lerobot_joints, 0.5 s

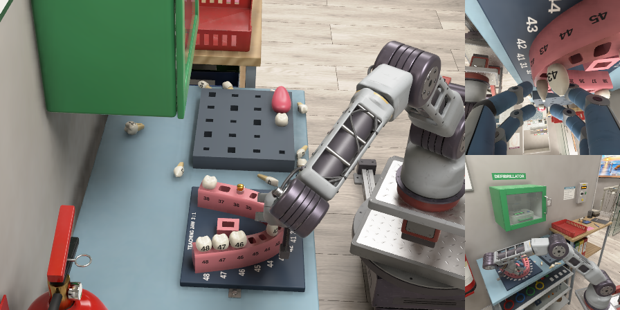R joints 12 41 68 -30 109 58, 812 -223 87, -67 -34 -67, 38 -92 8, 23, tips 18 -20 146, 18 19 146, -18 18 146, -18 -18 146. Torso joints 166. Base. Camera 1925 143 1100, -73 -32 -60, -41 91 3
{"j1.pos": 11.8, "j2.pos": 40.9, "j3.pos": 68.3, "j4.pos": -29.6, "j5.pos": 109.3, "j6.pos": 57.7, "grip.pos": 18, "thumb_x.pos": 18.3, "thumb_y.pos": -20.0, "thumb_z.pos": 146.3, "index_x.pos": 18.4, "index_y.pos": 19.3, "index_z.pos": 146.5, "middle_x.pos": -18.4, "middle_y.pos": 17.9, "middle_z.pos": 146.1, "ring_x.pos": -18.4, "ring_y.pos": -17.7, "ring_z.pos": 146.0, "t1.pos": 165.5, "forward.pos": 0.0, "left.pos": 0.0, "turn_left.pos": 0.0}

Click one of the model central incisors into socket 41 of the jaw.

{"j1.pos": 14.0, "j2.pos": 37.4, "j3.pos": 67.5, "j4.pos": -24.9, "j5.pos": 108.4, "j6.pos": 57.3, "grip.pos": 5, "thumb_x.pos": 18.3, "thumb_y.pos": -11.4, "thumb_z.pos": 146.4, "index_x.pos": 18.4, "index_y.pos": 10.3, "index_z.pos": 146.5, "middle_x.pos": -18.4, "middle_y.pos": 9.9, "middle_z.pos": 146.6, "ring_x.pos": -18.4, "ring_y.pos": -10.0, "ring_z.pos": 146.5, "t1.pos": 165.5, "forward.pos": 0.0, "left.pos": 0.0, "turn_left.pos": 0.0}
